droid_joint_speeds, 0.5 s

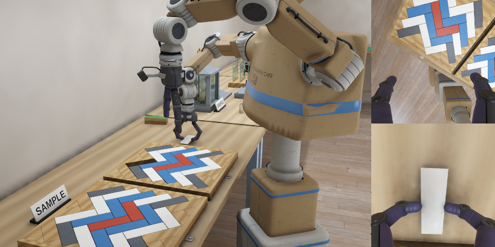R joints 67 86 -105 105 -53 -11 -42, 216 -523 12, 0 0 -100, -84 55 0, 34, tips 0 -26 131, 0 25 131. L joints 130 7 -124 77 -72 45 -115, 442 166 330, 0 0 -100, 0 -100 0, 126, tips 0 75 146, 0 -74 147. Torso joints 571. Base. Camera 665 1171 638, -24 -92 -30, -97 25 -1

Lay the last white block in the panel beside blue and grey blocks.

[0.07, 0.04, 0.07, 0.09, -0.14, -0.01, 0.08, 0.86, 0.000, 0.003, -0.004, 0.000, -0.009, -0.004, 0.00, 0.00, 0.00, 0.00, 0.00, 0.00, 0.00, 0.00, 0.000, 0.000, 0.000, 0.000, 0.000, 0.000, 0.000, 0.000, 0.000, 0.000]
